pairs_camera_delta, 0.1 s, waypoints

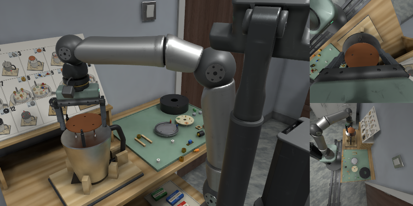R -214 62 720, 0 89 46, -99 7 -14, 108. Base. Camera 620, 0 -89 -45

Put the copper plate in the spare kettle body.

position x=+0 y=+7 z=+3 rotation rx=+0.6 ry=-0.5 rz=-0.3 grip=-10 | base forward=+0 left=+0 turn_left=+0.0
